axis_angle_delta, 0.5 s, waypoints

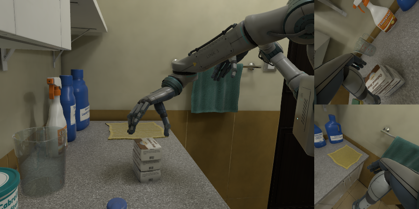R 414 -42 289, 15 34 -93, 72 -68 -14, 93, tips 15 -10 122, 21 103 119, 4 105 123, -13 105 119, -28 101 98. L 568 340 133, -12 30 -94, -76 -64 -11, 93, tips 15 7 122, 21 -101 120, 4 -102 123, -13 -102 120, -28 -99 100. Camera 317 908 321, 37 -91 -17, -93 -38 4

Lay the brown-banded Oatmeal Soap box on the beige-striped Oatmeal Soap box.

right position: 0.0 -0.1 0.0
left position: -2.7 -7.2 6.1; rotation: 0.84 0.45 -0.29 0.1; thumb: 0.0 0.0 0.0; index: 0.0 0.0 0.0; middle: 0.0 0.0 0.1; ring: 0.0 0.0 0.0; little: 0.0 -0.1 0.0
